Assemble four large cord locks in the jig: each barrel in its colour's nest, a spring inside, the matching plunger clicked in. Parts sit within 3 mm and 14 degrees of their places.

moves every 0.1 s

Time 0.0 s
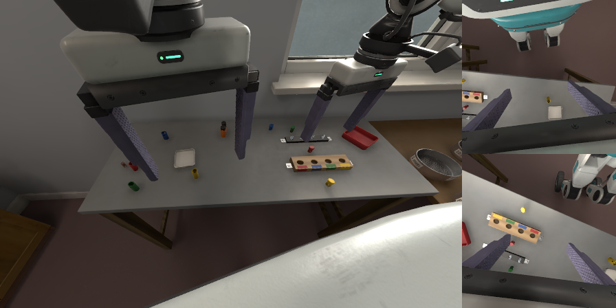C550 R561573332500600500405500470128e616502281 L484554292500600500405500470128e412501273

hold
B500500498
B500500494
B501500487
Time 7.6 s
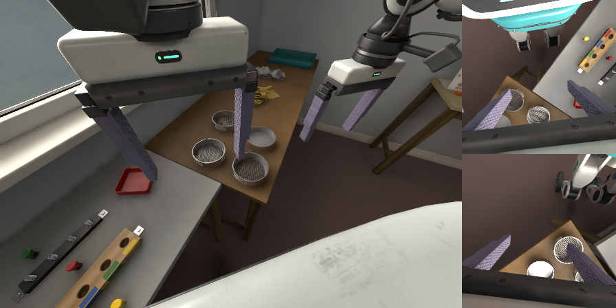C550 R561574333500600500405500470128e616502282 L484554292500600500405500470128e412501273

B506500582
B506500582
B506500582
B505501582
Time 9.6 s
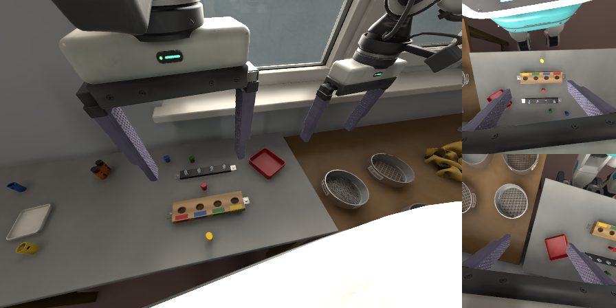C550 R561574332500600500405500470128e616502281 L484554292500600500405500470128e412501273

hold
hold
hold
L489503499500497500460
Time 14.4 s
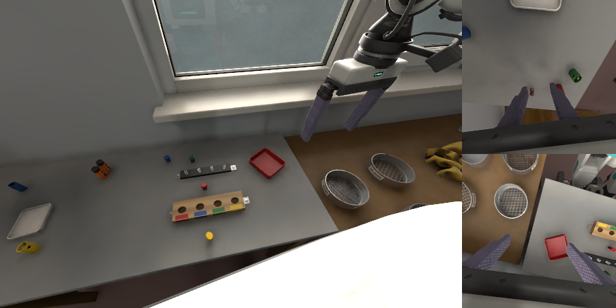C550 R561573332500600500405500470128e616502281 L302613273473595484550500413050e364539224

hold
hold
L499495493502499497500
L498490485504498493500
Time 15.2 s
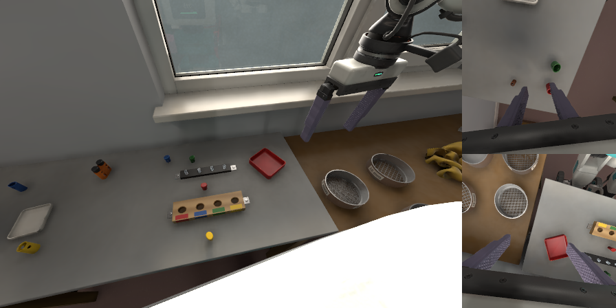C550 R561573332500600500405500470128e616502281 L300610257493600495555500417050e364538214

L497507477505497492500
L498509486503498495500
L499506494502499497500
hold
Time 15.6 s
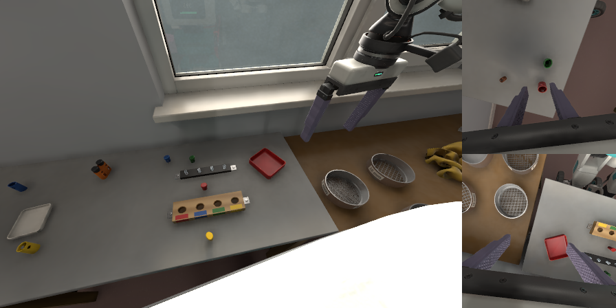C550 R561573332500600500405500470128e616502281 L299613251500600501557500418050e364540213

hold
L500505496499501500500
L500511493
L499513494500502500500
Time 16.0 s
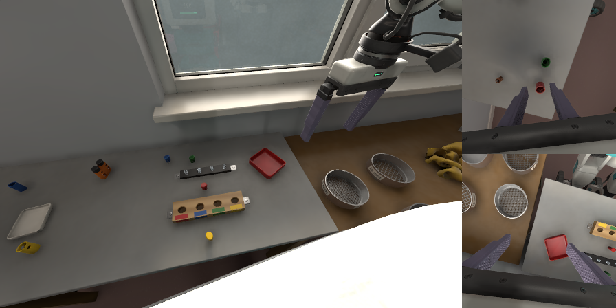C550 R561573332500600500405500470128e616502281 L299616249500600500556500417050e364540213

L500513496
L500511499500501500500
L500507500500501500500
L500503501
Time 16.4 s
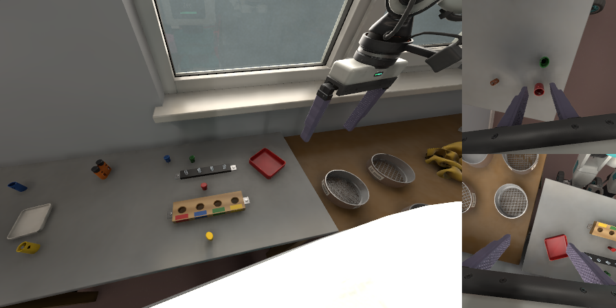C550 R561573332500600500405500470128e616502281 L299620249500600500555500416050e364542213

L500501500
hold
hold
L500500500500500500468
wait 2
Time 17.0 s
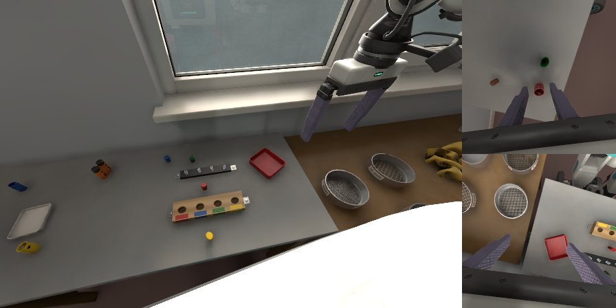C550 R561573332500600500405500470128e616502281 L299620249500600500555500416038e364542213

hold
hold
hold
L500498500
L500490500
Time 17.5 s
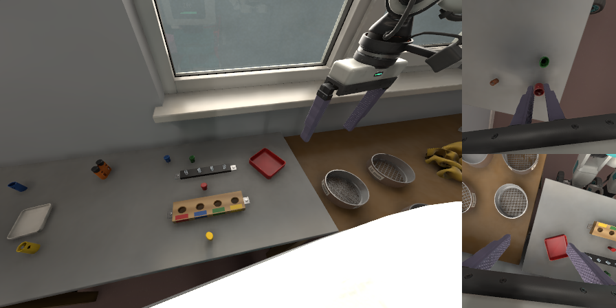C550 R561573332500600500405500470128e616502281 L299620249500600500555500416023e364542212

L501480500
L505468502500496500500
L512461504500493500500
L526465508500491500500
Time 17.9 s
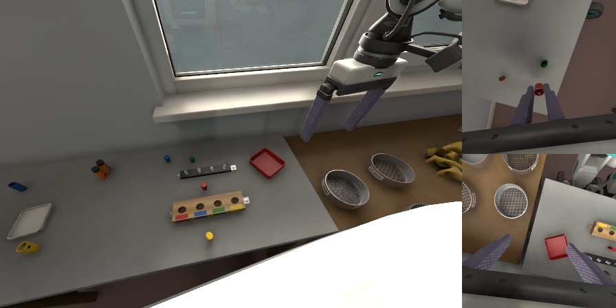C550 R561573332500600500405500470128e616502281 L300609250500600500558500419023e364538207

L540474511500490500500
L548485514500490500500
L552494516500490499500
L554500516500490498500
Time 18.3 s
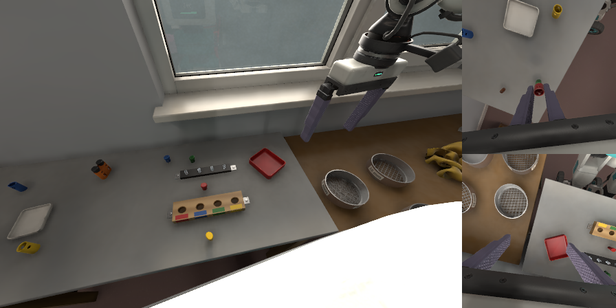C550 R561573332500600500405500470128e616502281 L321599256498600500571501429023e365538195

L554501516500490498500
L554501516500490498500
L554501517500490498500
L554502516500489499500
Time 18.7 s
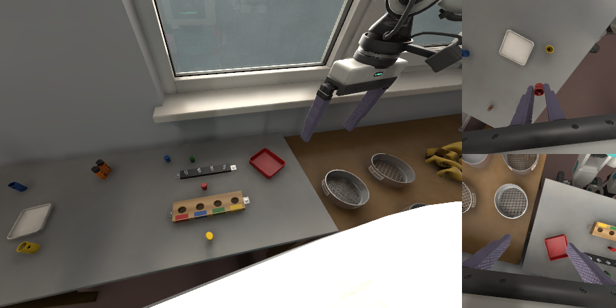C550 R561573332500600500405500470128e616502281 L344599263499600500581501441023e366538191

L554501516500490499500
L554501517500490498500
L554501517500490498500
Re500500500 L553501517500490499500e496496519
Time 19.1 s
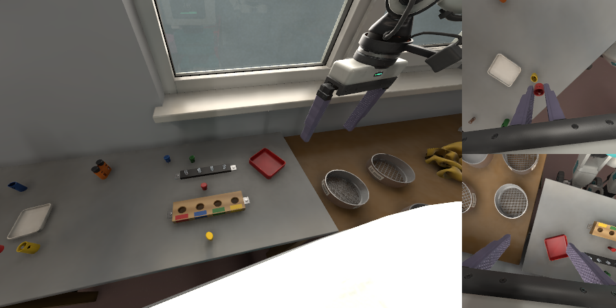C550 R561573332500600500405500470128e616502281 L368599270499600500589501454023e365538195

L553500516500490499500e496494523
L553499516501489499500e497494527
L553501515500489499500e498494533
L552501516500490499500
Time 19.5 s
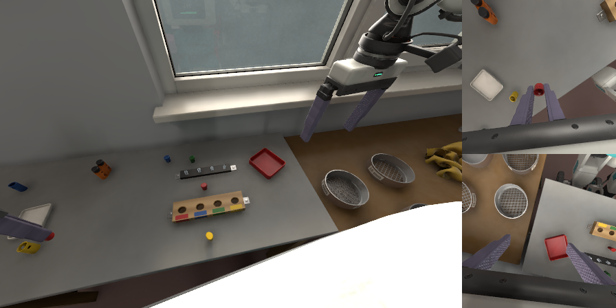C550 R561573332500600500405500470128e616502281 L388600276499600500595501467023e364535208

L552500517500490499500
L553500516500490499500
L553500516501489499500
L553500516501489499500e512490548
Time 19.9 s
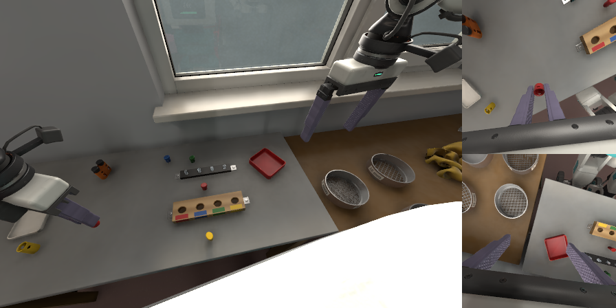C550 R561573332500600500405500470128e616502281 L411599283499600500598501482023e365533228

L552500516500490499500
L552500516500490500500
L553501516500489500500
L552502516500489499500
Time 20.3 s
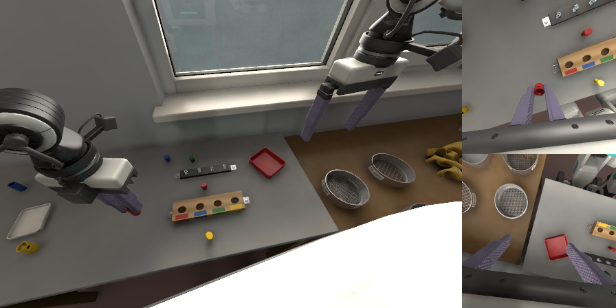C550 R561573332500600500405500470128e616502281 L438599292499600499600501500023e375529252

L550506515501490499500
L544515513501491499500
L535524511501492499500
L520526507500493499500
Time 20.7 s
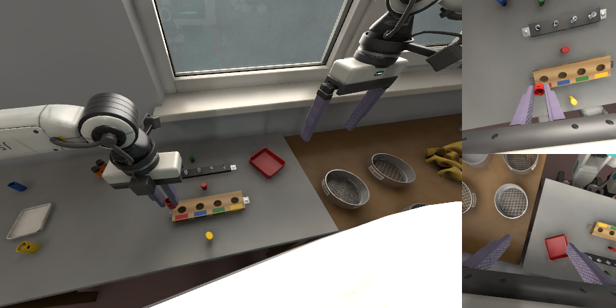C550 R561573332500600500405500470128e616502281 L455604297499600500599501513023e388531268

L508522503500495500500
L502513500e503503503
hold
hold
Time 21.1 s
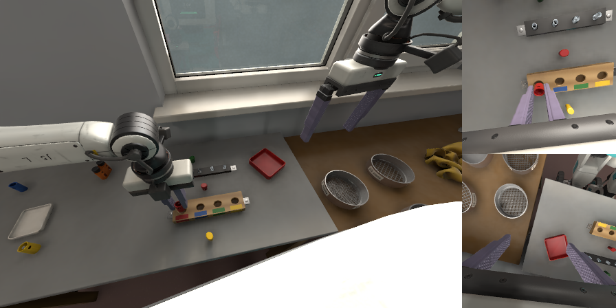C550 R561574332500600500405500470128e616502281 L459613298500600500598501518023e391534271

hold
L499504501
L499508501
L499509501
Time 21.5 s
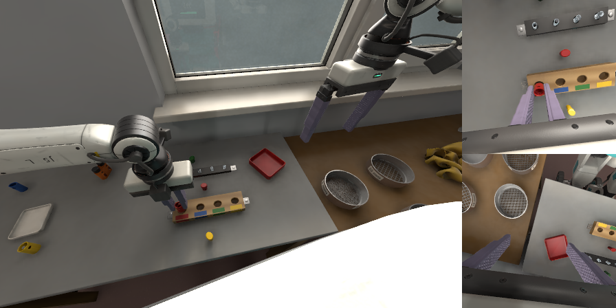C550 R561574332500600500405500470128e616502281 L459615298500600499598500518023e391535271

L500509501
L500509500
L500509499
L500506500
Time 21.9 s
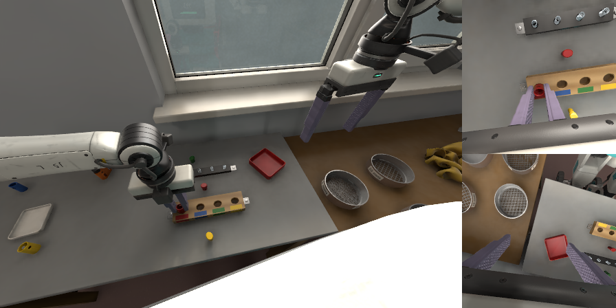C550 R561574332500600500405500470128e616502281 L459618298500600500598500518023e391538271

hold
hold
L500501500500500500527
hold
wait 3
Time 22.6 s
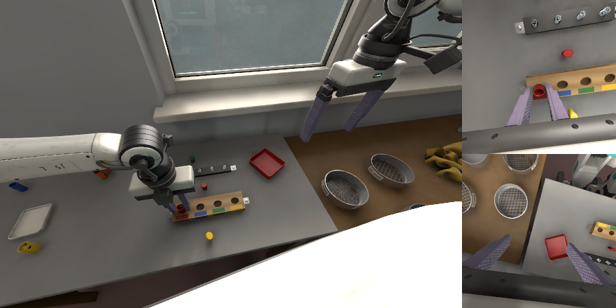C550 R561574332500600500405500470128e616502281 L459619298500600500598501518041e391538271

hold
L500498500
L500490500
L498481500
